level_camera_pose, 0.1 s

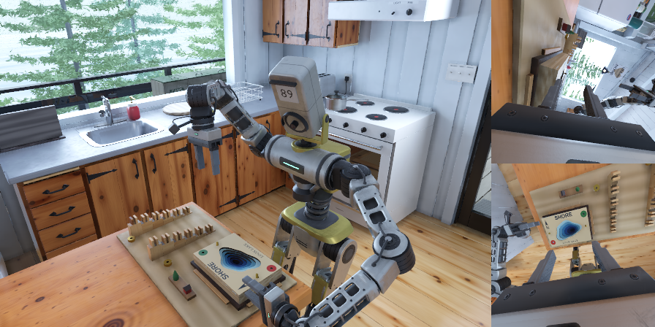R -123 435 922, 6 99 -11, -63 12 77, 69. L -13 706 721, -64 5 77, -10 -100 -2, 42. Base. Camera 802, -1 42 91, 100 3 0
R469609480506599489437512577069 L497677430436505577490400498042 B500500500

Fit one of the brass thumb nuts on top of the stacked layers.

R461621480505599491437510577042 L497666430436520574466406496042
